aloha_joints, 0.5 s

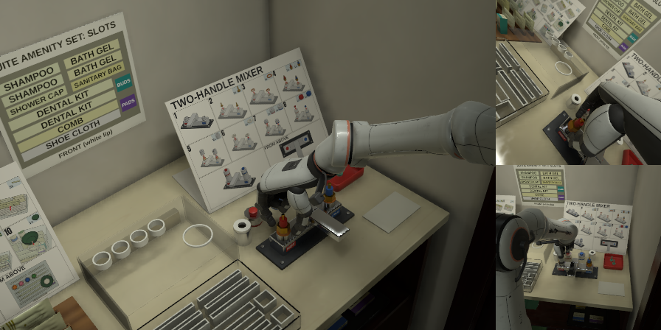R joints 5 6 118 28 30 -61, 614 26 83, -1 0 -100, 94 34 -1, 22, tips 21 36 176, 21 98 178, 9 61 105, -14 57 94, -30 56 84. Torso joints 408. Base. Camera -11 595 964, 61 -47 -64, -64 -76 -6
[0.091, 0.113, 2.059, 0.483, 0.528, -1.057, 0.16, 0.021, 0.036, 0.176, 0.021, 0.098, 0.178, 0.009, 0.061, 0.105, -0.014, 0.057, 0.094, -0.030, 0.056, 0.084, 0.408, 0.000, 0.000, 0.000]

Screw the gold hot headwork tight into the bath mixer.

[0.189, 0.278, 1.848, 0.505, 1.030, -1.862, 0.14, 0.021, 0.039, 0.177, 0.021, 0.095, 0.179, 0.009, 0.062, 0.106, -0.014, 0.057, 0.094, -0.030, 0.056, 0.084, 0.408, 0.000, 0.000, 0.000]
